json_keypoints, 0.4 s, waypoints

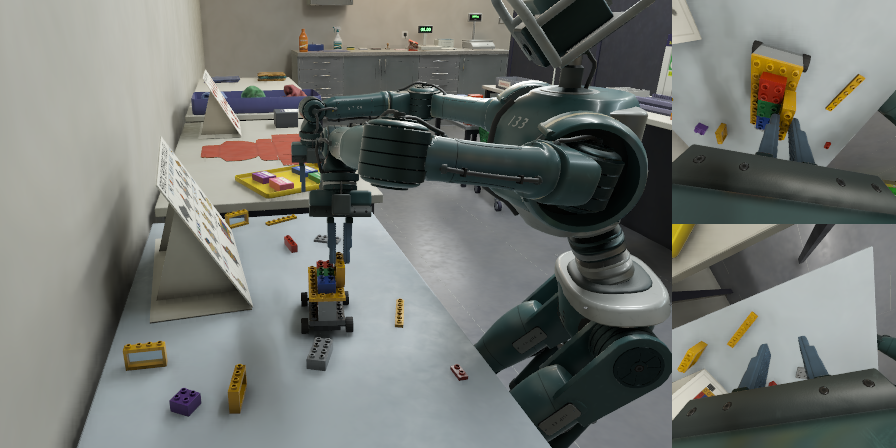R 566 -331 102, 0 0 -100, -98 -21 0, 40. L 422 160 123, -5 34 -94, -98 -22 -3, 14. Base. Camera 292 1053 533, 14 -92 -36, -99 -15 0
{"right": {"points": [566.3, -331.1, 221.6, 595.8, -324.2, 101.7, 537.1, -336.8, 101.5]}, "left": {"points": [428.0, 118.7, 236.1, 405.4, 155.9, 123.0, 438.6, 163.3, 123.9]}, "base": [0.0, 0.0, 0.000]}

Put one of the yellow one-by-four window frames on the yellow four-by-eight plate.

{"right": {"points": [568.4, -330.4, 220.4, 597.7, -323.6, 100.4, 538.9, -336.2, 100.5]}, "left": {"points": [429.2, 125.0, 219.9, 412.1, 161.4, 106.4, 432.0, 165.8, 106.6]}, "base": [0.0, 0.1, 0.000]}
